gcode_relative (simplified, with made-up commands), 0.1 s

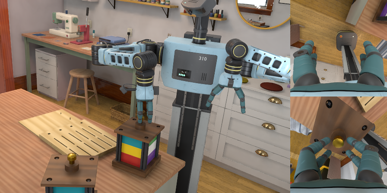R 480 -120 213, -2 7 -100, -94 -34 0, 37, tips 19 -27 131, 19 27 131, -19 27 131, -19 -27 131. L 370 170 277, 0 0 -100, 0 -100 0, 112, tips 19 66 131, 19 -66 131, -19 -66 131, -19 66 131. Base. Camera 1513 147 712, -90 -24 -36, -28 96 8

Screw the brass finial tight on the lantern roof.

T1 G91 G1 X0.1 Y0.5 Z0.5 A-0.2 B-0.2 C0.0 S37.2
T2 G91 G1 X0.1 Y0.5 Z-0.1
